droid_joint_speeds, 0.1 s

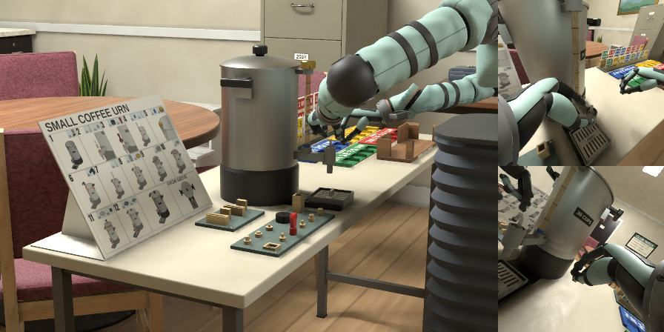R joints 23 45 -53 114 -4 -45 92, 452 -94 132, 38 38 -84, 86 18 48, 0, tips 11 37 105, 21 40 102, 2 41 103. L joints 44 58 -67 118 37 -32 104, 421 66 177, -10 -69 -71, -99 14 0, 13, tips 12 -21 105, 13 -57 106, 6 -37 62. Torso joints 310. Base. Camera -286 1744 548, 47 -85 -24, -88 -48 0

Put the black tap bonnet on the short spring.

[0.01, 0.00, 0.00, -0.01, 0.01, 0.01, 0.00, 1.00, 0.000, 0.000, 0.000, 0.000, 0.000, 0.000, 0.000, 0.000, 0.000, -0.22, 0.06, 0.12, 0.26, -0.13, -0.17, 0.11, 0.84, 0.000, 0.000, 0.000, 0.000, 0.000, 0.000, 0.000, 0.000, 0.000, 0.000, 0.000, 0.000, 0.00]
